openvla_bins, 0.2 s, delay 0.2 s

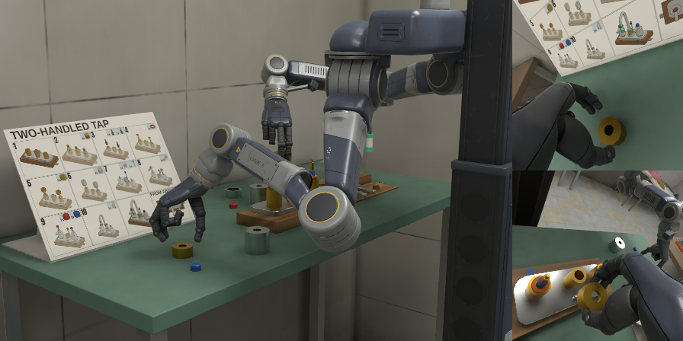R 69 -45 1819, -1 98 21, 6 21 -98, 38, tips 16 20 124, 24 72 125, 6 72 125, -10 43 56, -22 42 51. L -161 138 1494, 0 98 20, 98 4 -18, 59, tips 15 -10 124, 24 -83 125, 7 -84 125, -10 -40 66, -21 -39 59. Base. Camera 487, 0 -98 -20

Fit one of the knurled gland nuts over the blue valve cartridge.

151 119 129 128 76 117 61 128 128 128 128 128 128 128 128 128 128 128 128 128 128 128 128 128 128 128 128 128 155 128 128 128 128 128 128 128 128 128 128 128 128 128 128 128 128 128 128
